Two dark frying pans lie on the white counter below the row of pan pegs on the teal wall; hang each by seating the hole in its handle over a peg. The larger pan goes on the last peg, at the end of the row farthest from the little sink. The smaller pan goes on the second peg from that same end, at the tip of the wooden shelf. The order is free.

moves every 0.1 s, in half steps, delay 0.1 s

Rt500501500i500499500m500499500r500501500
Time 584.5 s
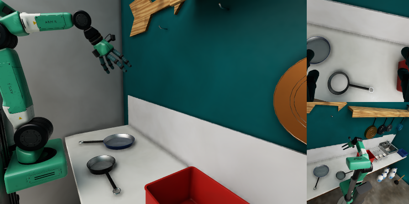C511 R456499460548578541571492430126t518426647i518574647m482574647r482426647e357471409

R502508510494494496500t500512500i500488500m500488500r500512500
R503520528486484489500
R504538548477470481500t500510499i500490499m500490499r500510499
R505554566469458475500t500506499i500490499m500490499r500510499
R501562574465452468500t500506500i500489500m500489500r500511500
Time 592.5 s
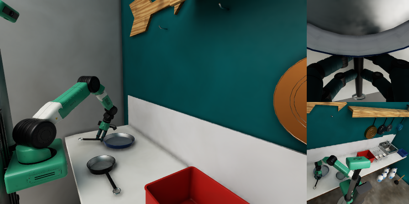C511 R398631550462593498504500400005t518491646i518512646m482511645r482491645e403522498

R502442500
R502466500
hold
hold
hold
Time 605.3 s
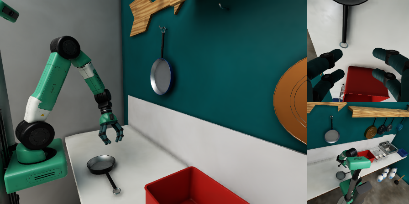C511 R445599454521589459576512564045t518470646i518530646m482531646r482470646e407481450

R473604475495520522500
R481592481497516516500
R488570489
R494544496500504504500
R496520500
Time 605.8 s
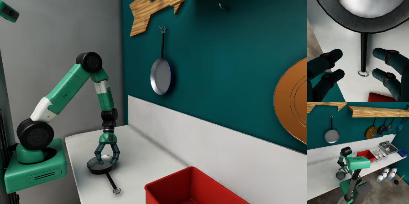C511 R439622449501589454582526552045t518470646i518530646m482531646r482470646e422495462

hold
R500500500
hold
hold
R502516496t500505500i500495500m500496500r500505500
R504530492
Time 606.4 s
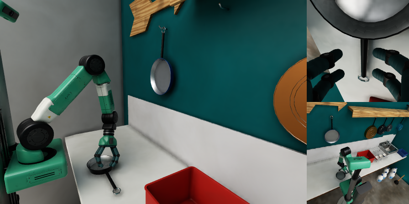C511 R439624448501589454582526551044t518470646i518530646m482531646r482470646e424496463

R504540492t500505500i500495500m500496500
R502542494t500505500i500495500m500496500r500504500
R500538496t500505500i500495500m500496500r500504500
R502530500t500505500i500495500m500496500r500504500
R502518500t500505500i500495500m500496500r500504500
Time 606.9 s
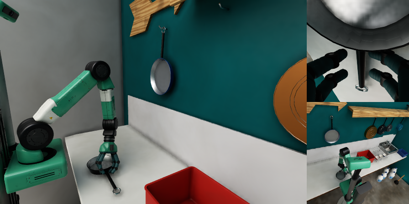C511 R440634447500589454582526551028t518479646i518522646m482524646r482477646e430504467

R500510500t500504500i500495500m500496500r500504500
Rt500504500i500495500m500496500r500504500
Rt500504500i500496500m500496500r500504500
Rt500504500i500496500m500496500r500504500
Rt500504500i500496500m500496500r500504500
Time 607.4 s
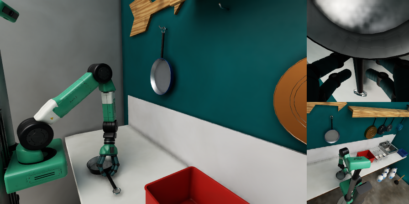C511 R440636447501589454582526551015t518485646i518516646m482519646r482482646e431505468

Rt500504500i500496500m500496500r500504500
Rt500504500i500496500m500496500r500504500
Rt501500500i500498500m500496500r500504500
Ri500501500m500501500r500504500
Rt500499500i500501500r500502500
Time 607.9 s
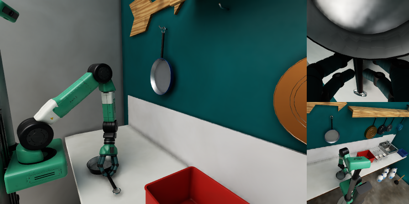C511 R440636447501589454582526551008t519488647i518512647m482514646r482487647e431505468

Rt500511496i500485494m500486495r500513494
Rt500521490i500471485m500472487r500526486
Rt500526485i500463476m500464478r500535477
R500494500m500466479r500534478
R500488500t499521487m500466479
R500476500t499520488i500468479
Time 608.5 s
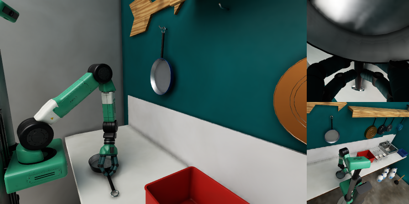C511 R440635447501589454582526551000t519495644i518507645m482511645r482491645e430505467

R500462500
R500446500
R500438500
R498440500
R498448500
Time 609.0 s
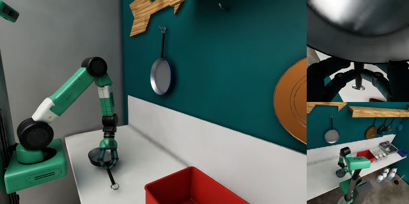C511 R440625447501589454582526551000t519495645i518507645m482511645r482491645e424497462

R500470500
hold
R500498500
hold
hold
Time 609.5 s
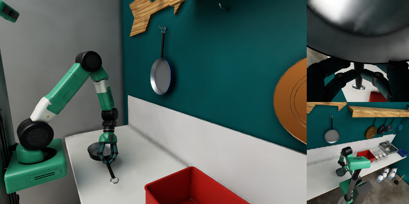C511 R440618447501589453582526551000t519495645i518507645m482511645r482491645e420491458

R504476500502498500500
R510452500500496498500
R526428495496488494500
R542416492490480490500
R557416489487476485500
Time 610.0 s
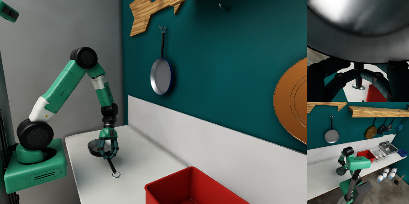C511 R444607446507587452579525556000t519495645i518507645m482511645r482491645e413484452

R561426487483474481500
R563436487483472479500
R563442487483472479500
R561444485485472479500
R561448485485472479500
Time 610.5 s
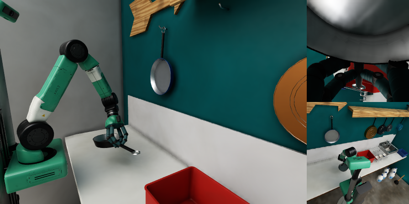C511 R460589443534576444568521570000t519495645i518507645m482511645r482491645e407480446

R563450485485472477500
R563452487487472475500
R563452487487472475500
R563452487489474475500m500466478
R563454487489474475500
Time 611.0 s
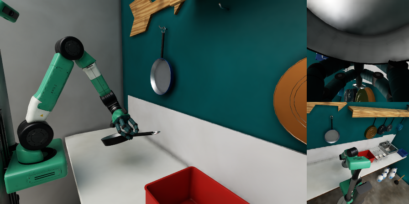C511 R476577439559560447555518582000t519495645i518506645m482511645r482491645e405478443

R565452489491472476500
R565452489491472476500
R565452487493472476500
R567450489495472474500
R567448489495472474500
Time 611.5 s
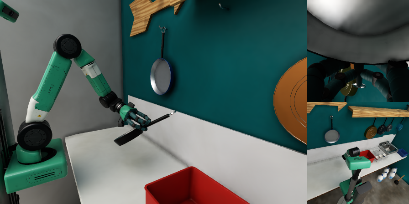C511 R494564436582540459538515591000t519495645i518506645m482511645r482491645e406477437

R567448489497472474500
R567450489497472474500
R567448489499472474500
R567446489501472474500t499519488i500471480m500465478
R567444489503472474500
